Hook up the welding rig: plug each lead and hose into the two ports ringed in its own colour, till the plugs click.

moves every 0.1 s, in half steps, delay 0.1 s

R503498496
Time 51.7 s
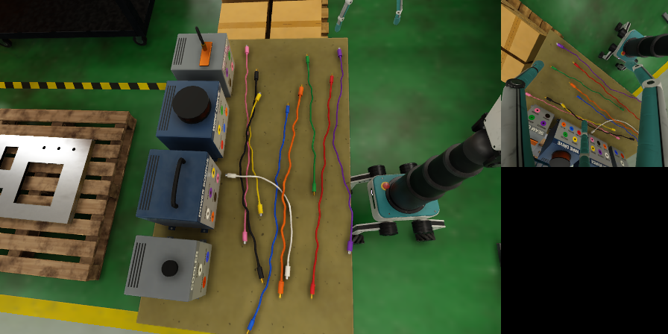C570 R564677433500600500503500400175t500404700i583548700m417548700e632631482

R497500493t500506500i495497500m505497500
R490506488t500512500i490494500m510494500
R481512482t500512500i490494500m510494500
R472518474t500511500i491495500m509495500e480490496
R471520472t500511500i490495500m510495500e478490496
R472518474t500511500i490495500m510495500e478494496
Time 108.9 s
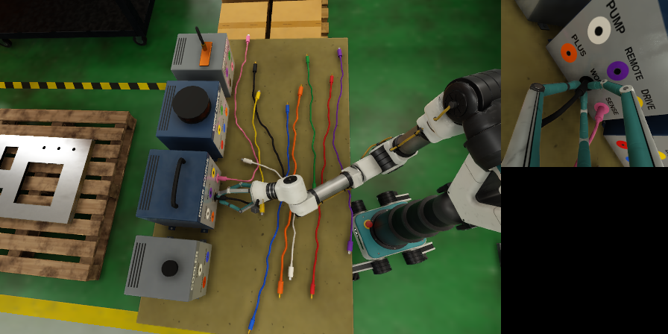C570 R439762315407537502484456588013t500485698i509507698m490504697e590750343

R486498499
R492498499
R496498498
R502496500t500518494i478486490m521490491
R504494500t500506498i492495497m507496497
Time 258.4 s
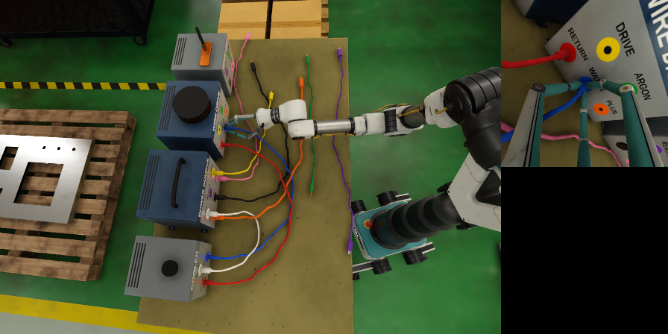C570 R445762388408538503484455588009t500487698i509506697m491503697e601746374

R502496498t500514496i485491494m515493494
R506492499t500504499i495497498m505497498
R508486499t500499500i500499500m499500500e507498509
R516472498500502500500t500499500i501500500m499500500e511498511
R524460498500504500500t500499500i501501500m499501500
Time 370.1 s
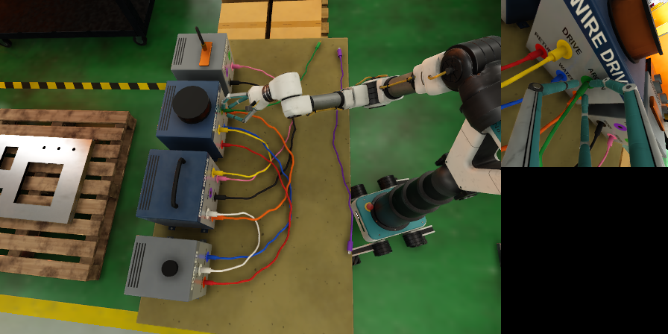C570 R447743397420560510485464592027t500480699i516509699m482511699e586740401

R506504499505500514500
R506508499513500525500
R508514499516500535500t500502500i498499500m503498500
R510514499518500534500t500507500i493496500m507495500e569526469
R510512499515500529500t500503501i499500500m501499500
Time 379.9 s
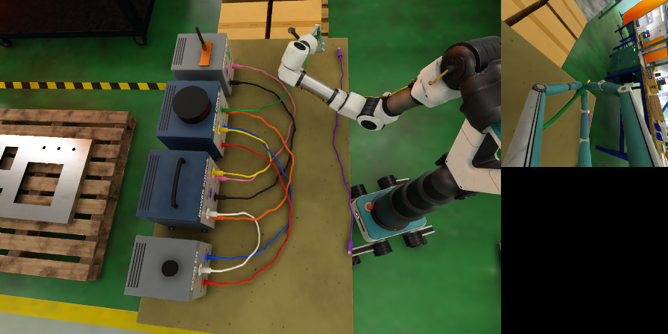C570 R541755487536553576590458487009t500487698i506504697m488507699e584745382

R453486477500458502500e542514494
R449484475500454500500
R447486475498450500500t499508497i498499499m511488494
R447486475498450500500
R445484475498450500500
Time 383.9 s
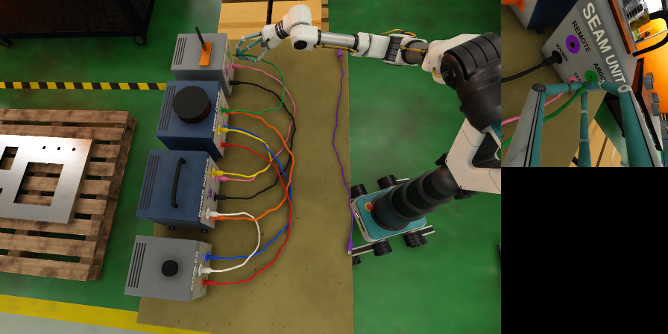C570 R459743462418557507480459589009t500487698i507504697m489506698e605722433

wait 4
R502496498
R500498496500498500500
R498498496
R496498496500496498500
R496498496
hold
R500496498500498500500
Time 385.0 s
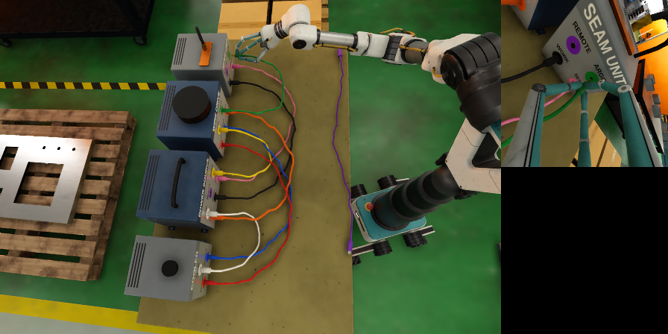C570 R458744462419558506478460589009t500487698i507504697m489506698e604721434

hold
hold
hold
hold
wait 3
R502496498
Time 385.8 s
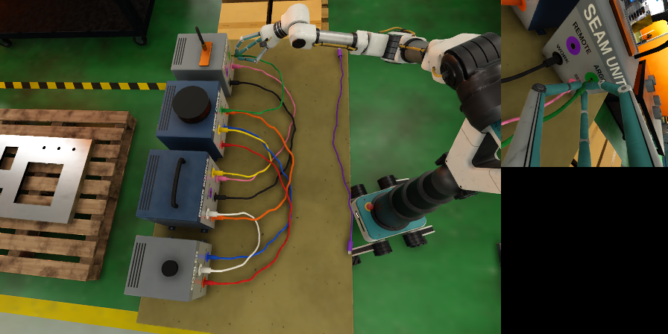C570 R458744462419558505477460589009t500487698i507504697m489506698e604721434

R500496498
R498496498
R496496498
R494496499
R492496499
R492496499
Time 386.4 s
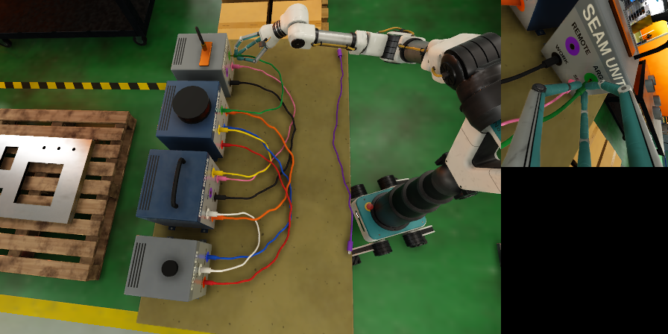C570 R457744462419558505477460589009t500487698i507504697m489506698e603720434

R492496499
R494496499
R494496499
hold
hold
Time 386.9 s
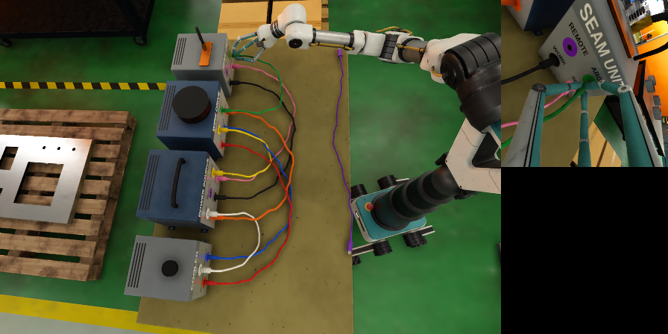C570 R455744462419558505477460589009t500487698i506503697m488506698e601720434

Rt499511497i497499499m513487494
Rt499512496i495497498m514486493
Rt499514495i493496497m516485492
Rt499514495
Rt499514495i494497498
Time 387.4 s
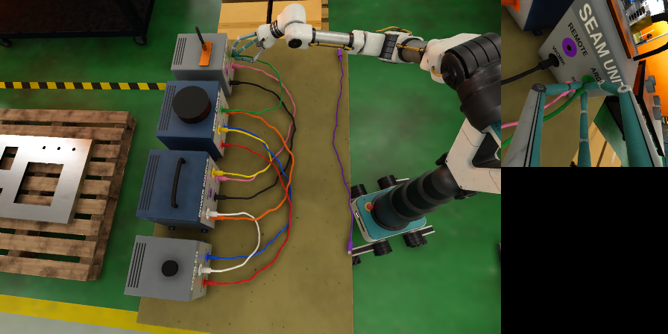C570 R455744462419558505477460589009t500487698i506503696m488506698e601720434

R498498498t499513496
R496498498
R492498499
R490498499
R490498499t499513495i496497498m516486492
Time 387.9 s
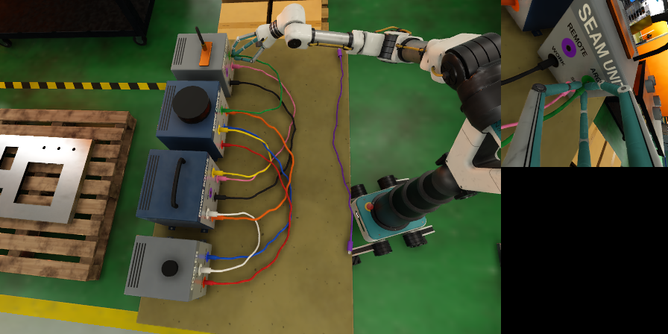C570 R454744462419558505477460589009t500487698i505503696m488505698e600720434

hold
hold
Rt499513496i496497499
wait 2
R500498498t499517493i492495497m521484489
R504498498t499513495i494496498m517487492
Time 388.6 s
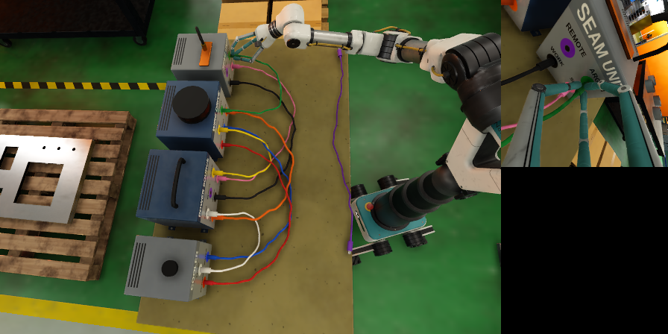C570 R453744462419558505477460589008t500487698i505503696m488505698e600720434

Rt500504499i498499499m506496498
Rt500499500i501500500m499500500
Rt500498500i501500500m498500500
Rt500498500i502501500m498500500
Rt500498500i503501500m498500500
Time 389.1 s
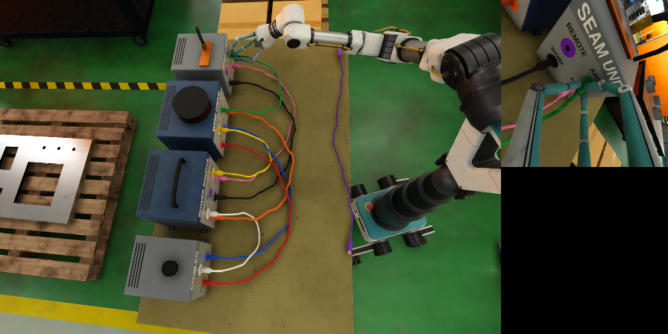C570 R453744462419558505477460589015t500484698i508504696m485507699e600720434

Rt500497500i503502500m497501500
Rt500498500
R504496498500500502500i504503501
R504498498501500506500t500499501i506503502m499502500
R506502497501500514500t500498501i506504502
R508510499501500526500i505503502m499502501
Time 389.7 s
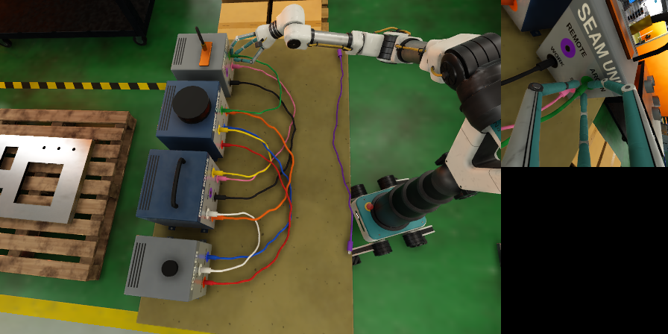C570 R453744462416554505479459589024t500481699i515508698m483509699e601721433

R510516501502500536500t500501501i501501502m502500501
R510514503501500534500t500507500i494497501m507497500
R510510501501502526500t500501500i499499500m502499500
R506502499500502516500t500508497i490494496m510494496
Rt500504500i500500499m503498500
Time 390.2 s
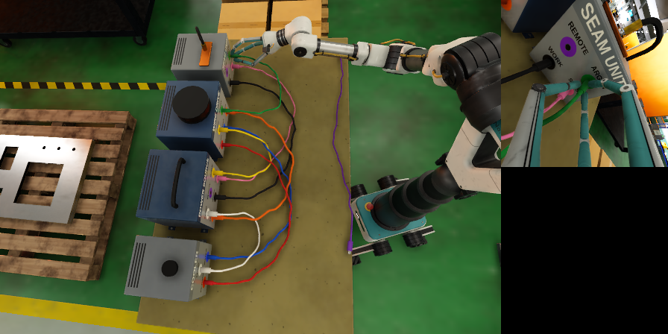C570 R454746462408538506487455589014t500486698i512507698m490506698e607728426

Rt500503501i501501501
R502496498t500501500i496498499m501499500
R500494500t500508496i486492495m511494495
R496492498t500516493i478487491m520489491
R492492499t500517493i479488491m520489491
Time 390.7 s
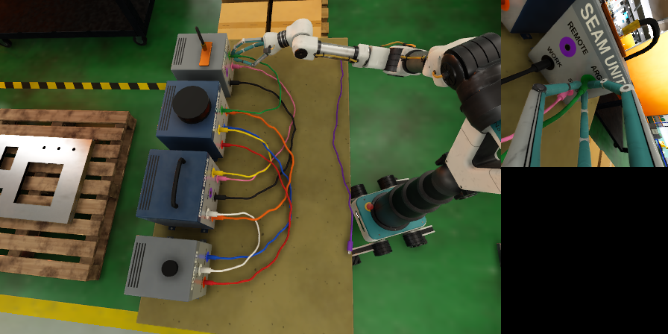C570 R454745463407537506488455589010t500488698i510506698m491505698e607729426

R488492499
R482492500
R478494500t500515494i482488492m520489491
R478494500
R478496500
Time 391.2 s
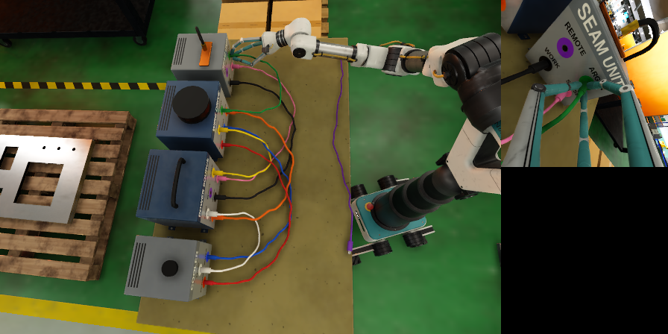C570 R452745463407538506488455589009t500487697i509506697m490503698e605728426

hold
R484496500i484490494m520492492
hold
Rt500516495i481489492m520491491
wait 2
R488496499
R494496499
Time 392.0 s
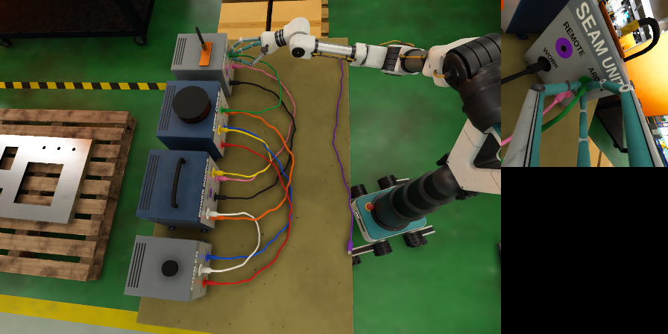C570 R452745463408538506487455589009t500486697i509505697m490502697e604728426

R498498498
R502496500t500512496i486492494m516493494
R504494500t500504499i495497499m505498499
R508488497t500499500i501500500m499500500
R516474494502498500500t500499500i501501500
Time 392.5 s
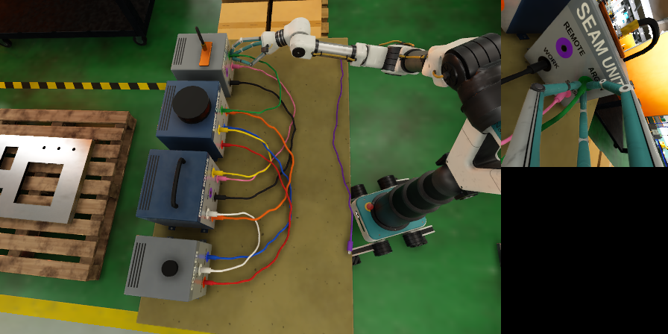C570 R452745463407537506487455589011t500485698i509505698m490503698e605728426

R523460488t500499500i501501500m499501500e522486518
R535454468502492500500t500499500i502501500m499501500e536482523
R547458443500486498500t500496500i506504501m496503500
R554472412500480496500t500495500i508504501m494505500
R556482392499474494500t500495501i507504501m494506501
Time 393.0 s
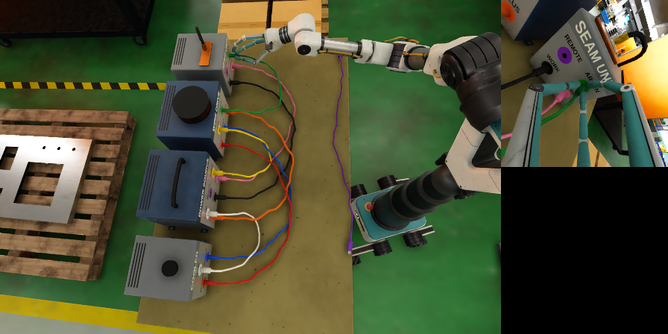C570 R459738456408538500482455587024t500480698i515509698m484507698e613726429

R558490376501470492500i505503501
R559492371501466492500m498503501
R559494369501466492500
R559494369501466492500t500499500
R557496368501466492500
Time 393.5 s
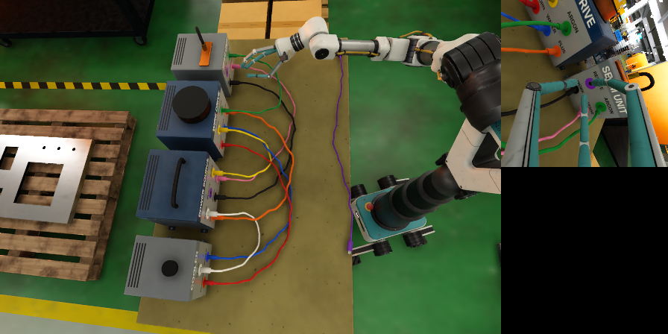C570 R469737432411543483463455582033t500477699i520511699m480511699e625722432

R557496368501466494500
R557496368501466494500e528468523
R557498368501466494500
R557502368503466492500
R555506368503466492500
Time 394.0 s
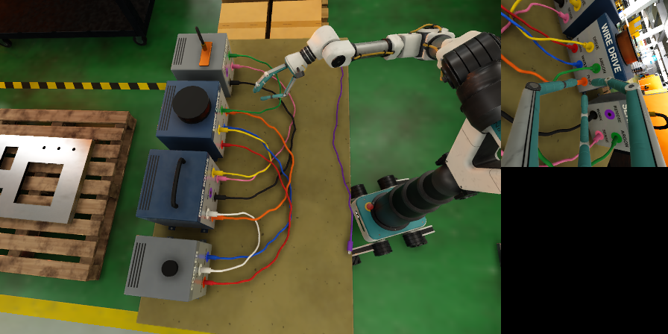C570 R481737404419547464443457570033t500476699i520511699m480511699e631717435

R555510368503466494500
R555516370503466494500
R555518370503466494500
R555518370505466493500
R555518368505468493500
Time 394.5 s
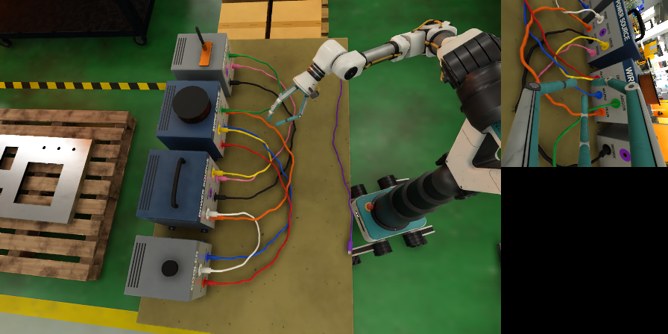C570 R493740376432552448427458554033t500476699i520511699m480511699e630715437

R555520368506468495500
R555520368504468496500
R553522368506466495500
R553520368506466495500
R553522368506466495500
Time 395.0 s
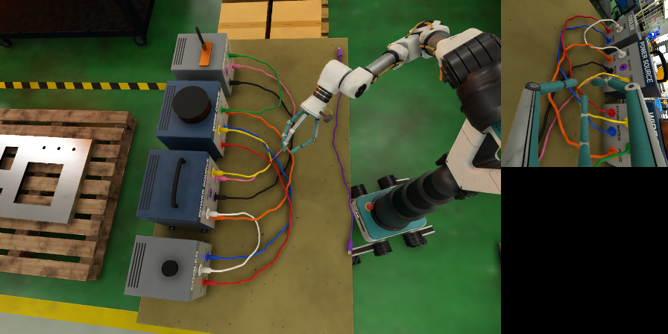C570 R506746346449557436415459532033t500476699i520511699m480511699e623717437

R555522368506468495500
R555520370506468495500
R555516384506472495500e415480517
R554514400504476498500e389424555
R556512414504480498500e374392571
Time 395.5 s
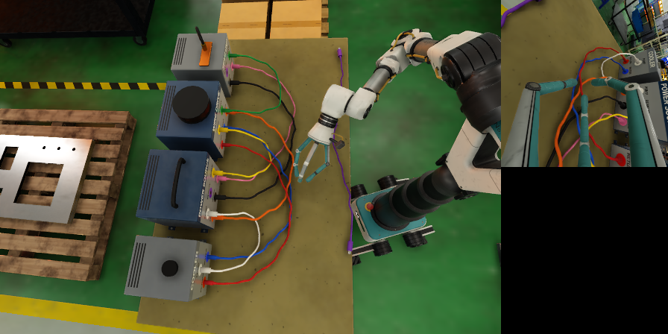C570 R518750321464561429409461512033t500476699i520511699m480511699e607718436

R561512424504482498500e365382562
R567512429502482498500e369390539
R572512433502482498500e378404522
R576512434502482498500e388426503
R580510432504482498500e394446486
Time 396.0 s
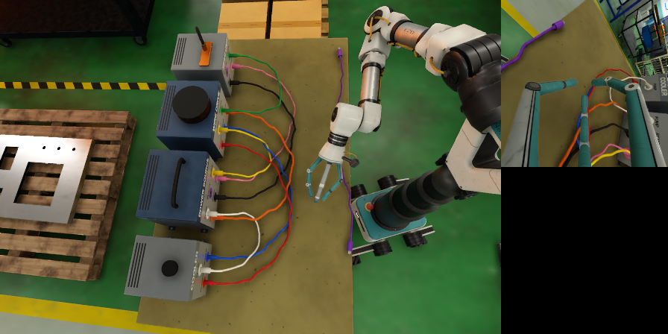C570 R531753306473563427408461500033t500476699i520511699m480511699e582700443

R583512429504482498500e399462472
R591514425504482498500e399478458
R596514418504480498500e400494442
R600514416504480498500e406510429
R596514418506480497500e422526423
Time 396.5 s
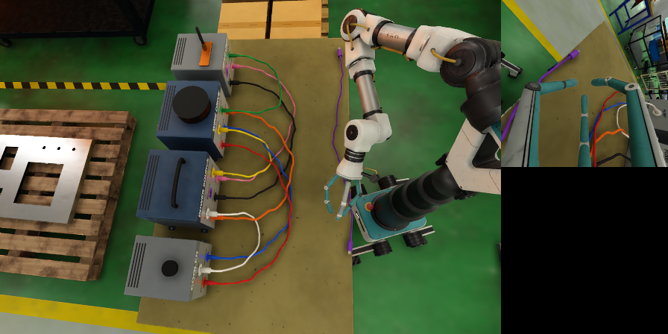C570 R547755292481565426408462490033t500476699i520511699m480511699e561698433

R580512434504484498500e447530435
R559508450504488500500
R535504472502492500500
hold
R508498495
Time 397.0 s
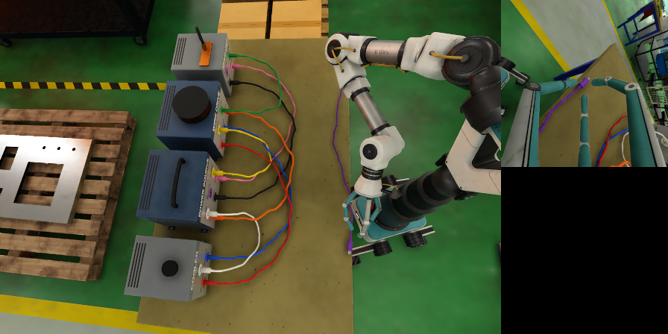C570 R561757281489567426409463480033t500476699i520511699m480511699e553704422

hold
hold
R495508488494502501500
R486518479488504501500
R474532464478508504500
R470542457474508505500
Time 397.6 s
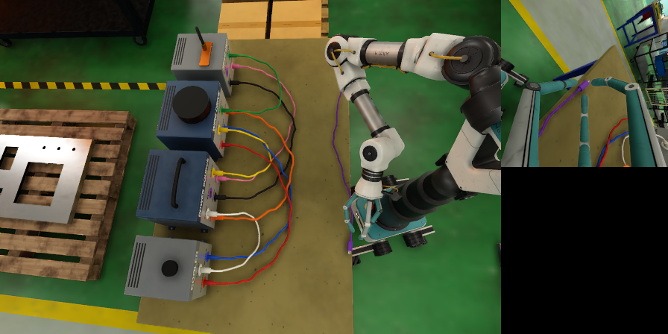C570 R559759279488564424409462482033t500476699i520511699m480511699e556707422

R474548460476508504500
R483546472484506504500
R492542483
R497536490496502502500t500502500i499499500m502499500
R499528494t500507500i494496500m504498500
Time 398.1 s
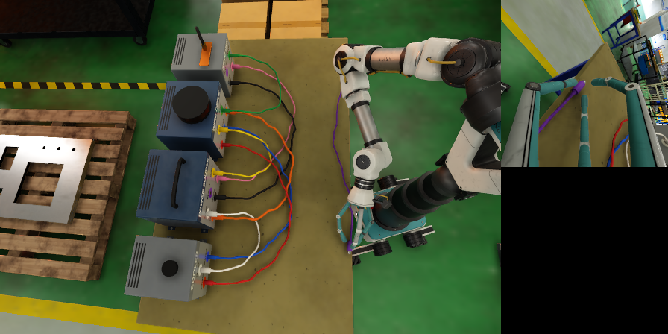C570 R554767272483554417410458491033t500476699i520511699m480511699e563716420

R502520496t500509500i497498500
R502510498t500504500i497498500m504498500
R502506498t500503500i497498500m504498500
Rm503497500
R502502498t500501500i499500500m500499500
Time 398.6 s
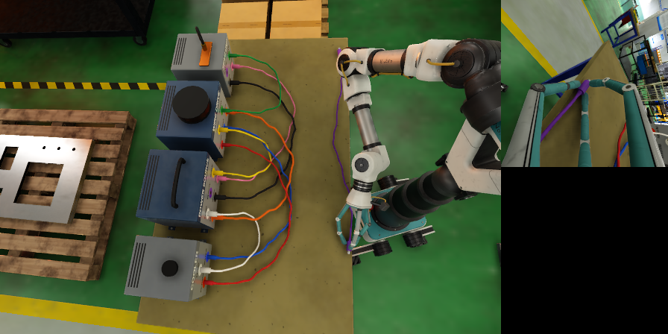C570 R554771271483553417410458492018t500484699i514507699m487509699e565718420

Rt500505498i496498498m504496498
Rt500509497i491495496m509493496
R502496498t500511496i488493495m511491495
R502490500t500508498i493496498m509492497
R502476500t500508497m509491496e487482507
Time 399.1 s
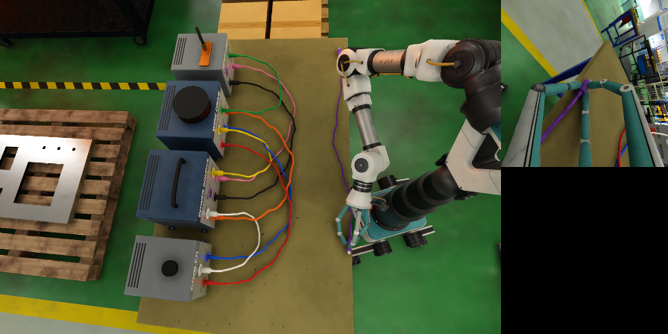C570 R554771271483553417410458492013t500486698i509505697m489509698e565718420

R504462500
R502442498
R502428498
R502428500
R502438500
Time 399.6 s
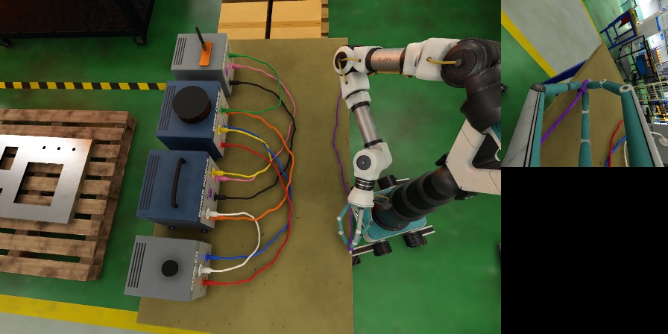C570 R554761271483553417410458492013t500486698i509505697m489509698e560713420

R502460498t500508498m509490496
hold
hold
hold
hold
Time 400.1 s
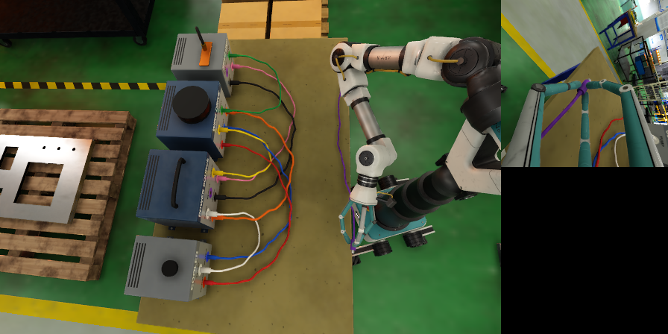C570 R554755271483553417410458492013t500486699i509505697m488508698e559712420

hold
Rm509490496
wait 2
R488496503500504500500
R469494509500508500500e497484512
R438488518500518500500e498478518
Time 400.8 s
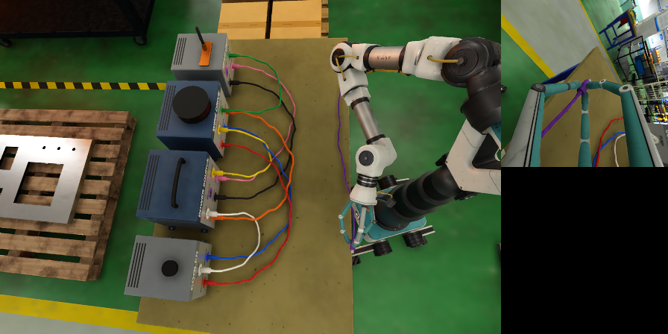C570 R552755272481553417410458493013t500486699i509505697m488508698e559711421

R410484525500526500500m508489496
R389480531500532500500
R377476536500536498500
R377474538500540498500
R381472540500544498500i498498499m510490496e499488510
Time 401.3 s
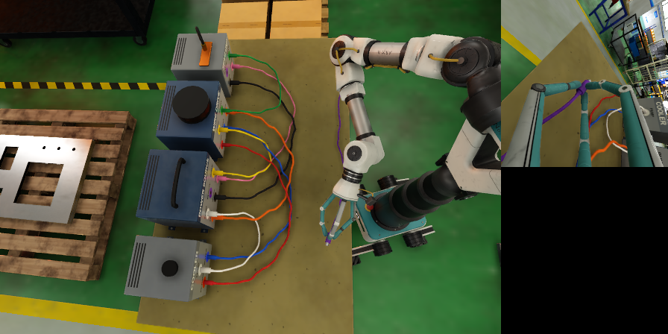C570 R527751280463553424410459515012t500485699i507505697m487507699e558708424

R391470539500546500500e498496502
R400468540500548500500e495502494
R405468540500550500500e495510488
R405468540500552500500e492514481
R405466540498552500500e487514475
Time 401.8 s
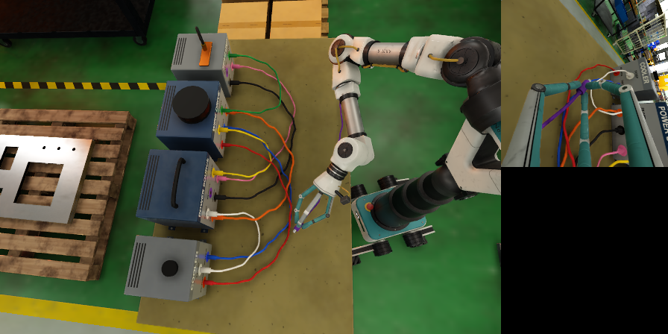C570 R506746288442554439418460542012t500485699i508504697m488507699e557708422

R407466539498552500500
R405466540500552500500
R405466540500552500500t499510497i499499500m511490495
R405470538500552500500e471514451
R405474538498552500500e471512447
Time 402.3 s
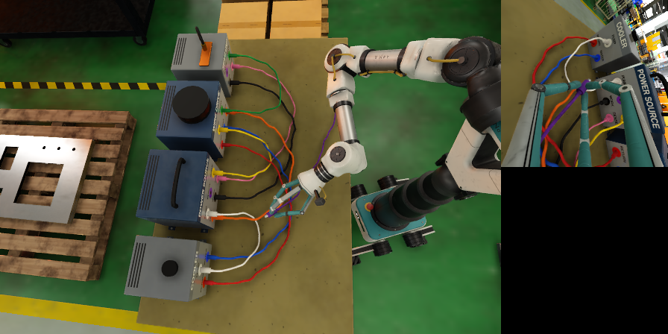C570 R483739299423554465441461571012t500486699i508505697m488508699e552712413

R405480538498552500500e468512443
R405490538498552500500e472516439
R403504538500552500500t499509497m510488495e473518434
R403514536500550500500t499509497e475516432
R407522533500546500500t499510496i498498498m511488494e478514438
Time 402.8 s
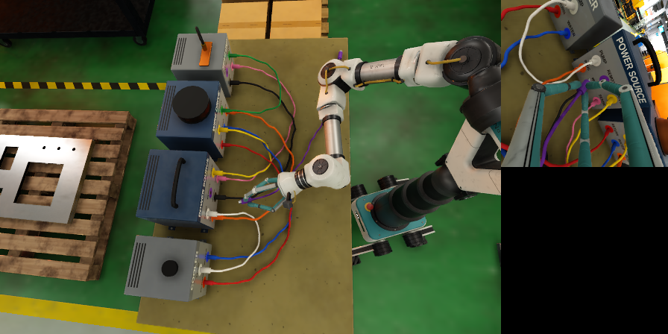C570 R464739308416554491466462586012t500486699i508505697m488508699e546715400

R412526529498540500500t499509497i499498499m510488495e480508444
R422522522498528500500t499509497
R433518515500516500500t499509497i499499500
R451510509
R466504505
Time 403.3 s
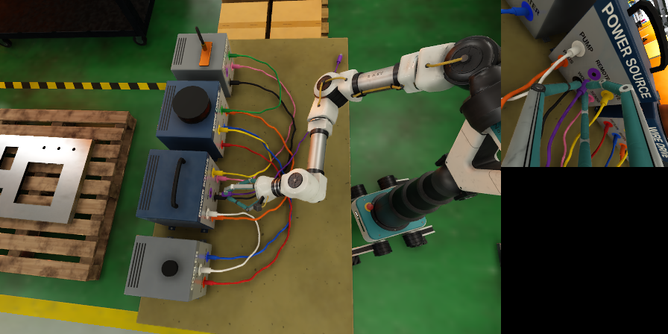C570 R448744314416554507483462591013t500486698i509505697m488508699e543716391

R482500502
hold
R500498498
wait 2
R498498498
R494496501
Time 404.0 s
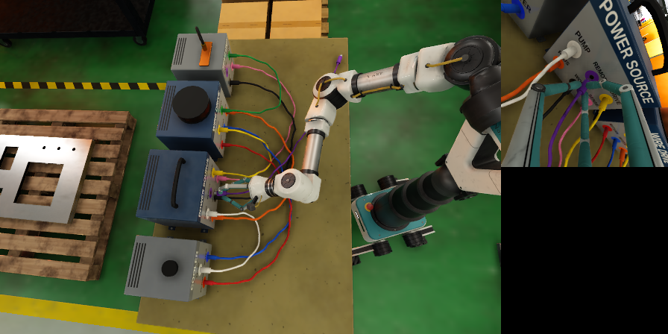C570 R445744314416554507483462591013t500486698i509505697m488508699e542716391

R488496501
R486496501t499509497m510487494
R486496499
R488496499500502500500
R490496497502504498500
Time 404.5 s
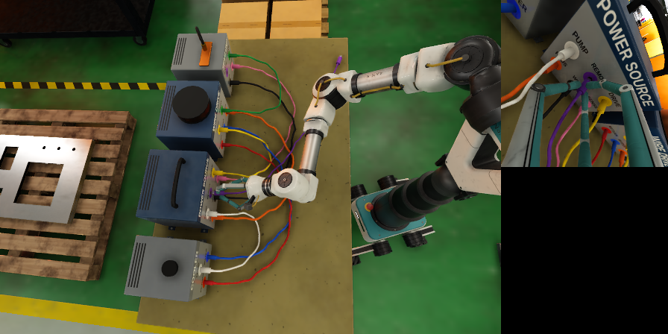C570 R442744315416554507483462591013t500486698i509505697m488508698e542715390

R490496497502506496500
R488494497502506496500e484490485
R486494497t499510497i498499500
R482496500t499512496i496498499m513486493
R482498502t499513495i495497498m515486492
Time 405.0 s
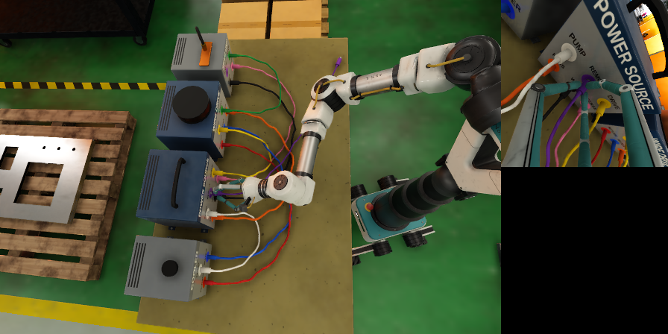C570 R440744314418556510485462591012t500485698i508504697m487507698e540714387

R482498502t499514495i495496498m517486492
R482498504t499514496m516487493
Rt499514496
hold
Rt499514496i497497500m516488494
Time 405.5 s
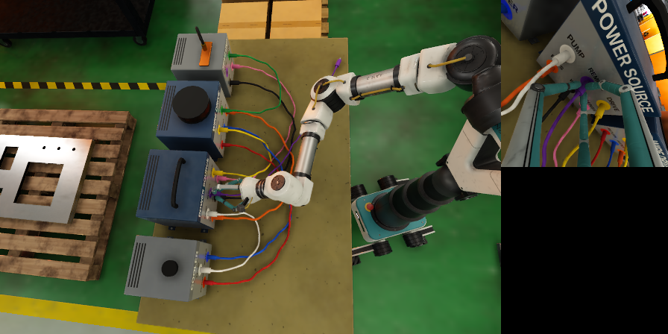C570 R439743314418556510485462591012t500485698i506504695m486506698e539714387

R486500501t499514496i498497500
Rt499514496
Rt499514496m517488493
Rt499514496
R492500501t499514496
R498500502t499514496i498496500m517489493
R502500502t499507498i499498500m509494497
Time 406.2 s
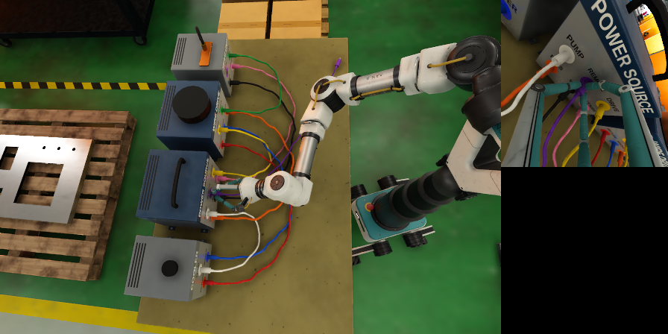C570 R439744314418556510485462591012t500486698i507504696m486506698e539714387

R502500502t500499500i499500500m500499500
R504500500i500500499m499500500
R504500500502500502500t500498500i501501500m498500500
R506504499503500510500t500498500i502501500m498500500
R510510499504502520500t500498500i503502500m497501500
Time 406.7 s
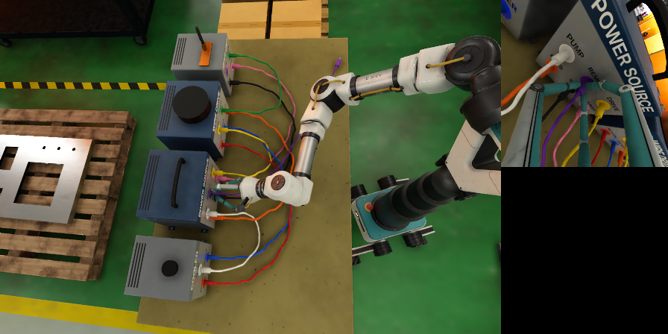C570 R439744315417555510486462591015t500483698i507505696m485508698e540715387

R514516499503502530500t500498500i503502500
R514516499503502532500m499500500e523520508
R512512499503500526500t500500499m501500500
R510506499502500516500t500501500
hold
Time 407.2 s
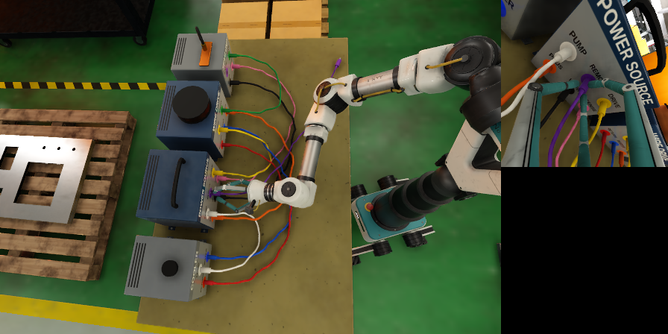C570 R441746315409539512494458590022t500482698i514508697m483508698e544718388

Ri496498499
Ri495498499
Ri494498498
Rt500500501i503502502m501501501
Rt500502501i504503502m503500501
Ri504503502
Rt500504500m504498500
Rt500504500m504498500
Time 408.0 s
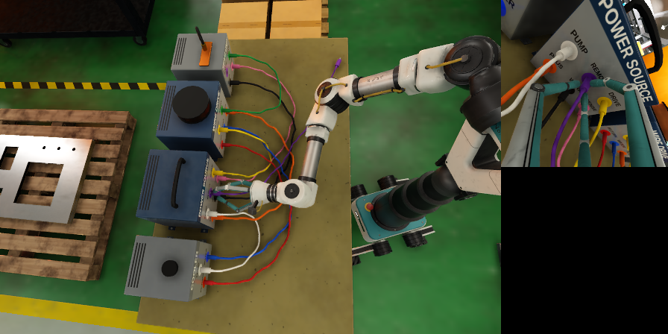C570 R441746315408538512495458590022t500485699i518511699m486508699e544718388

Rt500501500i500499500m501500500
Rt500505498i492495497m507496497
Rt500513495i481489493m516490493
Rt500522491i472484488m526485487
Rt500523491i473484488m526485487
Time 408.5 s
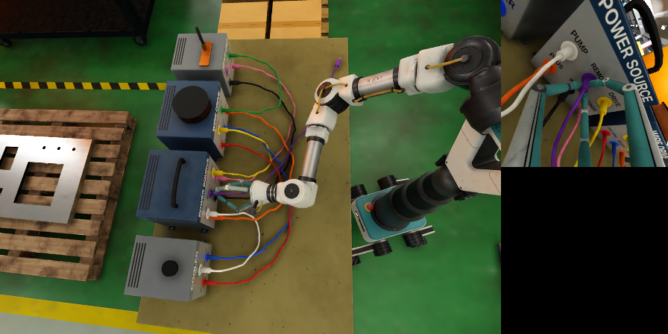C570 R441746315408538512495458591013t500487698i514508698m491506698e544718388

Rt500522491m526485487
hold
Rm525484487
R502496500
hold
R500494498
R498494498
R494492499
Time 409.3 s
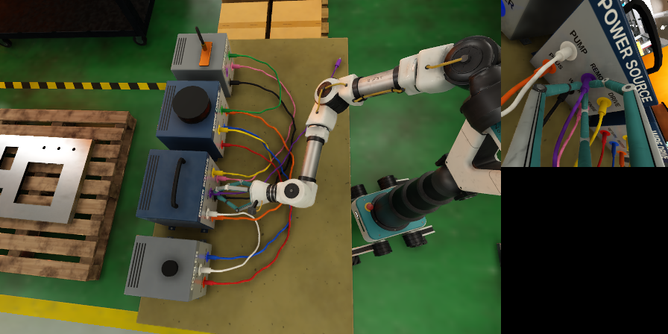C570 R441746315408538512495458590012t500489698i513508698m491506698e544718388

R488492499
R482492502
R476494502
R474494503
R472494503t500521492i477483489m527485486
